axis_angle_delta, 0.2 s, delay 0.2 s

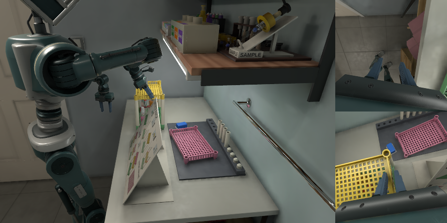R 494 -36 229, 44 -24 -86, -50 -87 -2, 19. L 331 270 62, 0 0 -100, 70 -71 0, 46. Base. Camera -89 -990 670, 53 73 -44, 81 -59 0

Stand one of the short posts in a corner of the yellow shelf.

right position: -0.1 0.0 0.8; rotation: 0.90 0.41 0.14 0.2; gripper: 2.2
left position: 0.0 0.0 0.0
base: 0.0 0.0 0.0
